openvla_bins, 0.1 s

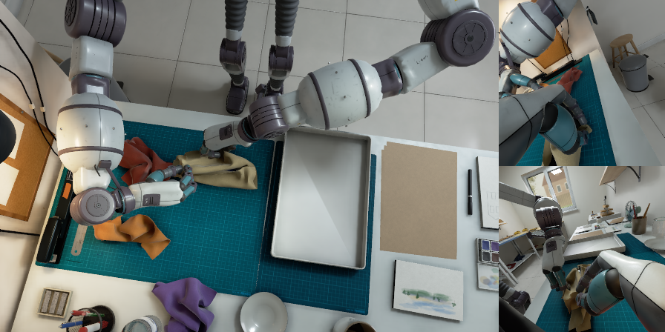R -183 13 995, 24 -44 87, 95 30 -10, 0, tips 22 51 151, 30 70 154, 6 69 153. L -76 -51 1075, -2 30 95, 99 -13 6, 11, tips 23 -45 151, 30 -74 153, 6 -78 153. Base. Camera 1038, 1 -29 -96

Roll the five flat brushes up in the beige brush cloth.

128 128 128 128 128 128 1 128 128 128 128 128 128 128 128 128 128 128 128 128 128 128 13 128 128 128 128 128 128 128 129 128 128 128 128
